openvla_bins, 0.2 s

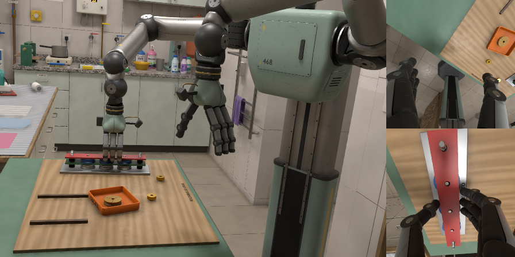R -278 89 1429, -9 96 25, 18 26 -95, 39, tips 0 -31 146, 23 27 148, 0 26 148, -23 28 148. L 21 26 992, -9 97 24, -70 -23 67, 126, tips 0 76 145, 23 -74 147, 0 -74 147, -23 -74 147. Base. Camera 527, 9 -97 -24

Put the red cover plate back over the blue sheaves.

128 128 128 128 128 128 224 128 103 126 128 164 118 128 149 127 128 164 117 128 128 128 128 128 128 255 128 128 128 128 128 128 128 128 128 128 128 128 128 128 128
